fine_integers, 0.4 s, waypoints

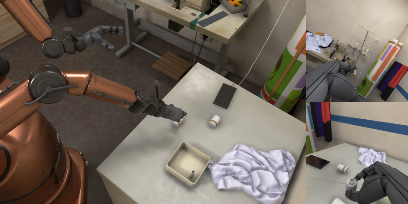R 714 43 807, 41 49 -77, 77 -63 1, 11, tips 13 22 104, 13 54 105, 5 37 53, -8 36 48. L 489 213 1064, 93 -35 -11, -36 -93 -6, 81, tips 13 10 103, 18 -89 104, 3 -89 105, -11 -90 102. Camera 525 -497 1599, 9 60 -79, 99 -13 1
71371,4265,80668,-24495,-11630,-8906,1103,1251,2229,10399,1314,5440,10537,536,3744,5311,-836,3555,4769,48886,21305,106411,21581,-4626,19485,8060,1260,1026,10333,1775,-8897,10428,335,-8946,10527,-1057,-9014,10208

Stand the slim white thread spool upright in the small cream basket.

72240,-11009,79862,-25947,-9432,-9370,0,1397,3433,10094,1477,4216,10182,536,3747,5303,-832,3484,4824,48888,21279,106415,21583,-4627,19486,8060,1259,1026,10333,1776,-8897,10428,335,-8946,10527,-1057,-9015,10208
